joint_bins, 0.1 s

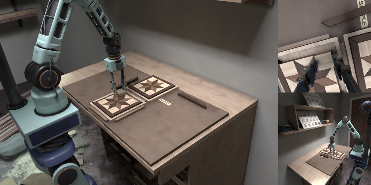R joints -6 27 10 123 -9 31 -66, 417 96 74, -1 -1 -100, 100 -2 0, 43. Torso joints 439. Base. Camera -188 -957 736, 49 71 -50, 78 -61 -10

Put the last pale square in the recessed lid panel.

128 129 128 128 128 127 128 67 128 128 128 128
